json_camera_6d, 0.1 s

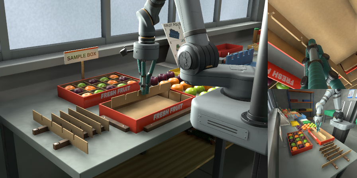R 42 9 1252, -4 95 30, 70 24 -67, 8. Base. Camera 497, 1 -95 -33
{"arm": {"position": [0.042, 0.009, 1.252], "rotation": [0.715, -0.187, 0.673, 0.698, 0.242, -0.674], "gripper": 0.008}, "base": [0.000, 0.000, 0.000]}

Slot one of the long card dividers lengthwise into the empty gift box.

{"arm": {"position": [0.041, 0.016, 1.255], "rotation": [0.716, -0.202, 0.669, 0.698, 0.244, -0.673], "gripper": 0.008}, "base": [0.000, 0.000, 0.000]}
